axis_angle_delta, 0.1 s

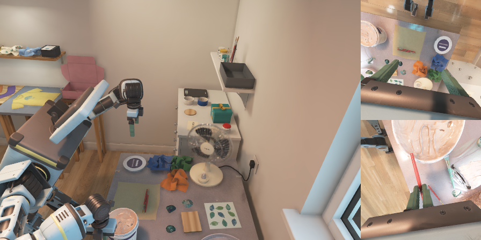R 412 -371 163, -1 -1 -100, 100 0 -1, 9. L 461 105 407, 0 0 -100, 0 100 0, 110. Base. Camera 683 -988 1129, 1 86 -52, 100 3 6

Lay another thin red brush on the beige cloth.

right position: 1.7 5.1 0.4; rotation: 0.78 -0.63 -0.04 0.7; gripper: 0.7
left position: 0.0 0.0 0.0
base: 0.0 0.0 0.0
